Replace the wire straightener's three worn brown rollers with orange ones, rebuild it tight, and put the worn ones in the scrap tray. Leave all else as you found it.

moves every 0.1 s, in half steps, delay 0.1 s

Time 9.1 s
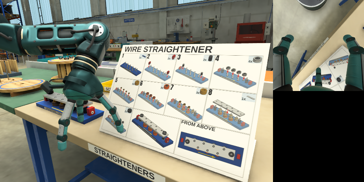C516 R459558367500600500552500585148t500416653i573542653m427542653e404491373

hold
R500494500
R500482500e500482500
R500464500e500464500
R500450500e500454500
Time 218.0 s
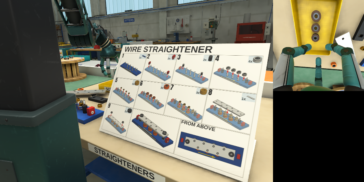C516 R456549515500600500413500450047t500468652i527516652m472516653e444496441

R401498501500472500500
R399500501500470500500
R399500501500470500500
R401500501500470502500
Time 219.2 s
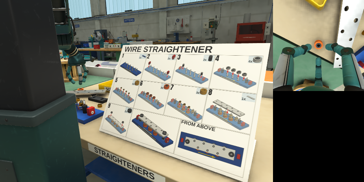C516 R414558516500600500443500418047t500468652i528516652m472516653e425494439

hold
hold
R500508498500494500500
R500520498500488500500
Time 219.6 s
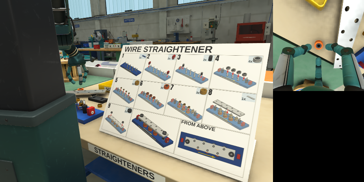C516 R414558516500600500443500418047t500468652i528516652m472516653e425495439

R502534498500486500500
R502540498500486500500
R500540498
R498534498
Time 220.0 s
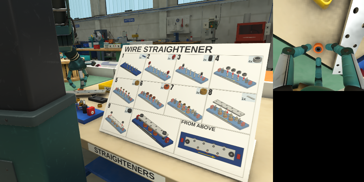C516 R414565515500600500451500413047t500468652i528516652m472516653e426495439

R500520500
hold
hold
hold
Rt500501500i499499500m502499500
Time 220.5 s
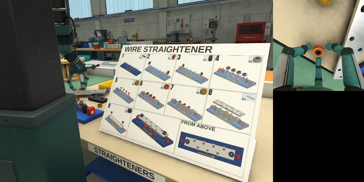C516 R414569515500600500451500413047t500468652i528516652m472516653e425495439

R498500500500498500500t500504500i496498500m505497500
hold
R500500500500500500500t500504500i496498500m505497500
Rt500504500i496498500m505497500
Rt500504500i496498500m505497500
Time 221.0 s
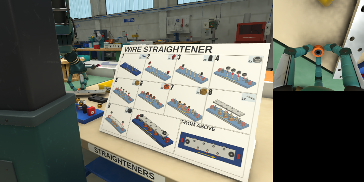C516 R414569515500600500452500412038t500472652i524514652m477513653e425495439

Rt500504500i496498500m505497500
R500496500t500502500i496497500m501500500
R500482500t500499500i496497500
R500464498t500504499i495497498m507496497
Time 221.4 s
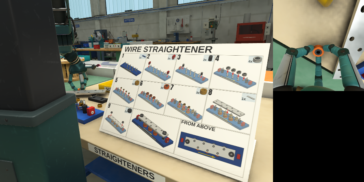C516 R414569515500600500452500412031t500476653i520512653m480511653e426495439

R499438492t500510496i490494494m514492493
R496418477500502500500t500512495i488493493m516491492
R493418451500504500500t500512495i487492493m516491492
R491436422498506500500t500513494i485492492m517490491
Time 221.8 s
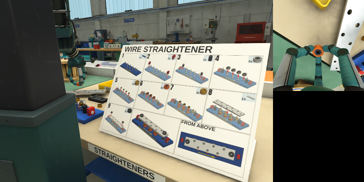C516 R413557514500600501451501413028t500476652i519511652m481511652e426498435

R489464402498508500500t500514494i484491491m519489490
R485484396498508500500t500515494i483490491m520488490
R486498392498508500500m519488489
R486502392498508500500m519488489
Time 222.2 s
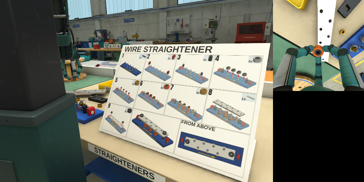C516 R411548496500600501447501415027t500477652i518511652m482511652e427507422

R486502392498508500500
R486502392498508500500
R486502392498508500500
R486502392498508500500
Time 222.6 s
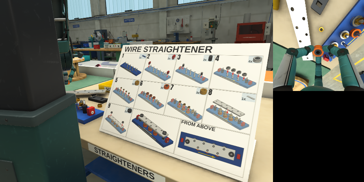C516 R408548474500600501443501418027t500477652i518511652m482511652e430514406

R486504394498508500500
R489512404498508500500
R493524437498506500500t500515493m519488489
R497530472m519487489
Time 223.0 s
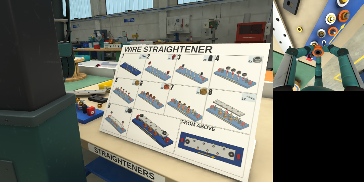C516 R405549453500600501438501421027t500477652i518511652m482511652e435518393

R499522494t500513494i486492493m516489491
R500510500498500500500t500510496i489493495m513490493
Rm513490493
Rm513490493
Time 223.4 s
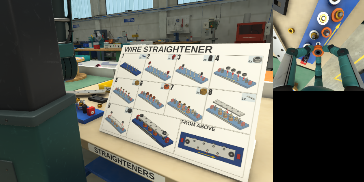C516 R405553449500600500437500422027t500477652i519511652m482511652e437518390

Rm513490493
R500502500m513490493
R498508502m513490493
R498512500m513490493
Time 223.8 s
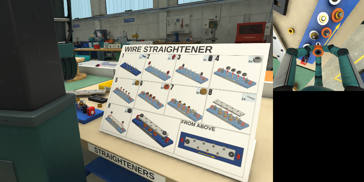C516 R405553449500600500437500422028t500477652i519511652m482511652e437518391

R500514500m513490493
R500518498m513490493
R500522500m513490493
R500530500m513490493
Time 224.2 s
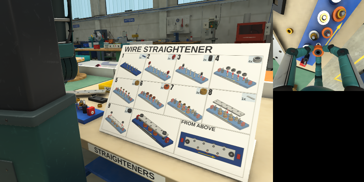C516 R405556449500600500437500422028t500477652i519511652m482511652e437518390

R502534500m513490493
R502532500m513490493
R502524500m513490493
R500514500t500512495i487492494m515488492
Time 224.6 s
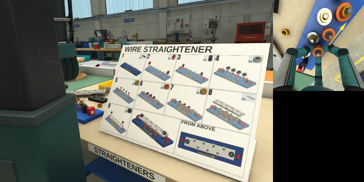C516 R405563449500600500437500422028t500477652i519511652m481511652e438519389

Rt500511496i489493495m513489493
Ri489493495m513489493
Ri489493495m513489493
Rt500508497i492494496m510492495
Rt500503499i497498499m503497499
Rt500499500i501500500m499500500
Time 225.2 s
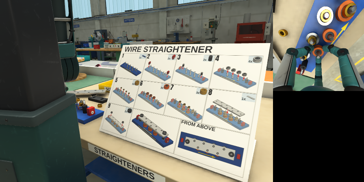C516 R405564449500600500437500422028t500476652i519511652m481511653e439519389

Rt500499500i501501500
Rt500498500i501501500m499501500
R500490500t500498500i502501500m498501500
R500476500t500498500
R500450500t500499500
